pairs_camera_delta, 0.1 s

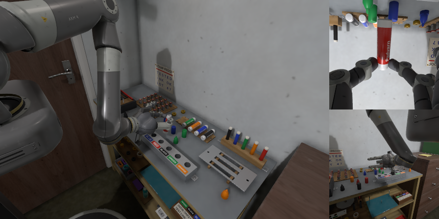R 8 38 733, 70 -10 71, -68 -41 61, 17, tips 0 -23 175, 30 100 174, 0 17 177, -30 100 174. Base. Camera 584, 2 -83 -55

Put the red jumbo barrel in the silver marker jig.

position x=-13 y=+13 z=-14 rotation rx=+4.6 ry=+1.8 rz=-4.4 grip=-14 thumb thumb_x=+0 thumb_y=+18 thumb_z=-7 index index_x=+0 index_y=+0 index_z=+0 middle middle_x=+0 middle_y=-26 middle_z=-13 ring ring_x=+0 ring_y=+0 ring_z=+0 | base forward=+0 left=+0 turn_left=+0.0
